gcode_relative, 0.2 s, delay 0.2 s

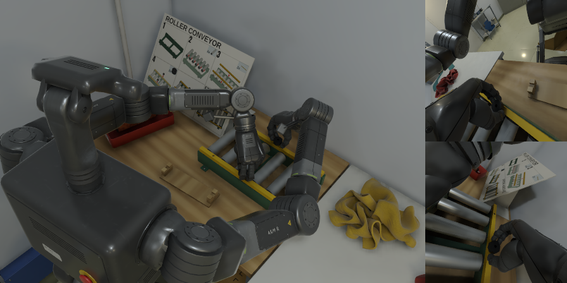R 621 -145 84, -1 0 -100, 44 90 -1, 27, tips 15 26 124, 24 69 125, 6 67 125, -10 40 65, -21 39 59. L 446 -111 84, 0 1 -100, 68 73 1, 19, tips 17 -31 124, 24 -64 125, 6 -66 125, -10 -41 57, -21 -40 51. Base. Camera -247 -435 1026, 58 36 -73, 54 -84 1

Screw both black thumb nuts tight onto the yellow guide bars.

T1 G91 G1 X-0.2 Y-0.5 Z-0.2 A-0.1 B0.1 C-4.7 S7.1
T1 M100 (thumb) 1.7 16.3 -5.4
T1 M100 (index) -1.4 -8.5 -2.2
T1 M100 (middle) -0.1 -8.6 -3.4
T1 M100 (ring) 0.0 0.0 -2.7
T1 M100 (little) 0.2 0.6 -2.3
T2 G91 G1 X0.4 Y-0.1 Z0.1 A0.3 B0.1 C4.7 S20.7
T2 M100 (thumb) 0.3 12.8 4.0
T2 M100 (index) 1.1 -8.0 2.1
T2 M100 (middle) 0.1 -7.3 2.1
T2 M100 (ring) 0.1 0.3 1.5
T2 M100 (little) -0.4 0.0 1.0
